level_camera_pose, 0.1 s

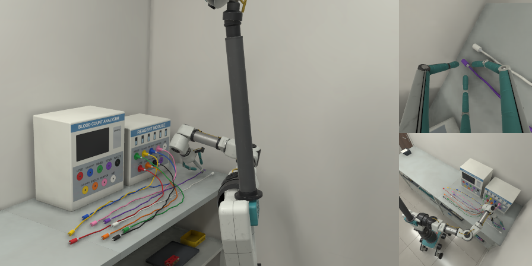R 41 720 2221, 38 61 69, -30 79 -54, 38, tips 0 -26 200, 22 13 199, -22 13 199. Base. Camera 1660, 1 23 97, 100 -6 0
R510680805538561569470579446038t500500500i500500500m500500500 B500500500

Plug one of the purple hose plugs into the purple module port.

R511681806538561569470579446035t500503500i498499500m503499500
